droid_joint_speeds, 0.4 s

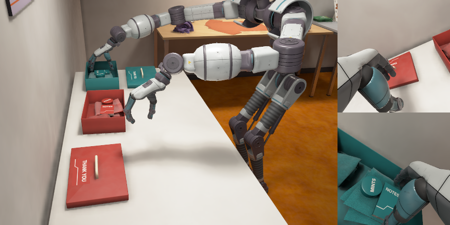R joints 98 48 -84 60 63 -45 32, 952 -489 61, 1 -2 -100, 98 -18 2, 114, tips 21 -9 153, 30 125 154, 5 125 155. L joints 107 54 -88 77 61 -50 40, 928 437 173, 9 1 -100, -99 -12 -9, 62, tips 21 -17 153, 30 -99 155, 6 -99 155. Torso joints 464. Base. Camera 1205 1530 789, -30 -83 -47, -94 33 2

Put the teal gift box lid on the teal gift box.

[0.14, 0.06, 0.00, 0.10, 0.05, -0.16, -0.02, 0.04, 0.000, 0.000, 0.000, 0.000, 0.000, 0.000, 0.000, 0.000, 0.000, 0.00, 0.00, 0.00, 0.00, 0.00, 0.00, 0.00, 0.48, 0.000, 0.000, 0.000, 0.000, 0.000, 0.000, 0.000, 0.000, 0.000, 0.000, 0.000, 0.000, 0.000]
